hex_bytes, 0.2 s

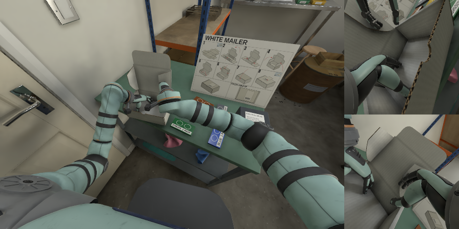R -59 394 414, -14 89 42, -6 -44 90, 38, tips 13 13 105, 18 64 105, 3 64 105. L -166 489 408, 2 100 4, -72 4 -69, 81, tips 13 10 103, 18 -88 105, 3 -90 105. Base. Camera 501, -2 81 59, 100 3 0

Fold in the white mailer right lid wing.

81481280C8057EF7F380C8008008008008008008008008008008008008008008001A7800800800800800800800800800800800800
